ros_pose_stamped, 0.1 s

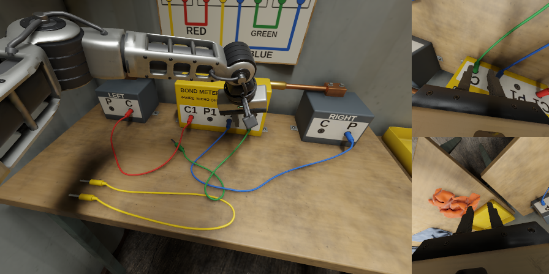R 306 -403 183, 34 -17 -93, 43 90 0, 32. L 568 59 78, 41 -12 -90, -14 97 -19, 32. Base. Head 18 41. Camera 120 26 396, 72 24 -65, 31 -95 0
right_pose: {position: {x: 0.3063, y: -0.4028, z: 0.1834}, orientation: {x: 0.217, y: 0.957, z: -0.045, w: 0.186}}
right_gripper: {position: 0.0316}
left_pose: {position: {x: 0.5681, y: 0.0593, z: 0.0775}, orientation: {x: -0.090, y: 0.971, z: -0.081, w: 0.206}}
left_gripper: {position: 0.0323}
base: {forward: 0.0000, left: 0.0000, turn_left: 0.000}
head: {pan: 0.320, tilt: 0.711}

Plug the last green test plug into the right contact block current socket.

right_pose: {position: {x: 0.3062, y: -0.4027, z: 0.1835}, orientation: {x: 0.217, y: 0.957, z: -0.045, w: 0.186}}
left_pose: {position: {x: 0.5502, y: 0.0809, z: 0.0856}, orientation: {x: -0.147, y: 0.966, z: -0.057, w: 0.203}}
base: {forward: 0.0001, left: 0.0000, turn_left: 0.000}
head: {pan: 0.322, tilt: 0.711}
